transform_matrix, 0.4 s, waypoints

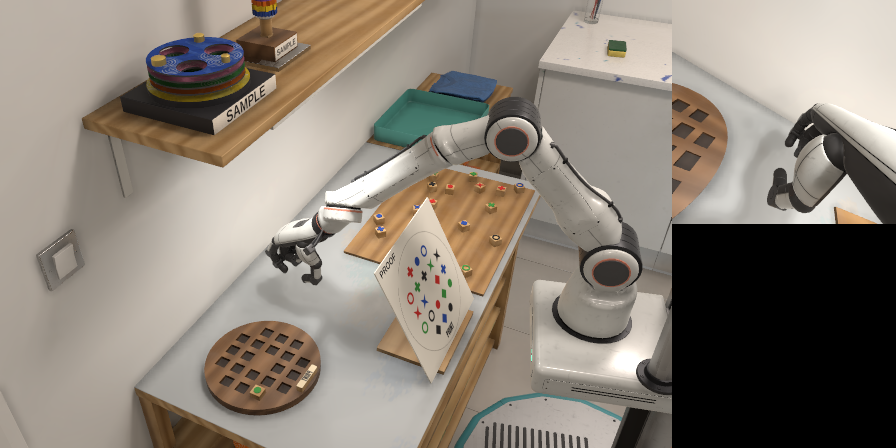R 766 -46 847, 1 0 -100, 93 -38 1, 27, tips 23 33 154, 24 100 157, 9 62 105, -14 57 94, -30 55 85. Base. Camera 368 1173 1971, 18 -78 -60, -98 -22 -2
matrix: 0.375 0.927 0.008 0.766 0.927 -0.375 0.004 -0.046 0.007 0.006 -1.000 0.847; gripper: 0.027; thumb: 0.023 0.033 0.154; index: 0.024 0.100 0.157; middle: 0.009 0.062 0.105; ring: -0.014 0.057 0.094; little: -0.030 0.055 0.085
base: 0.000 0.000 0.000

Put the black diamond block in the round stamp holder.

matrix: 0.433 0.901 0.004 0.725 0.901 -0.433 0.000 -0.192 0.002 0.003 -1.000 0.851; index: 0.024 0.100 0.156; ring: -0.014 0.057 0.093; little: -0.030 0.056 0.084
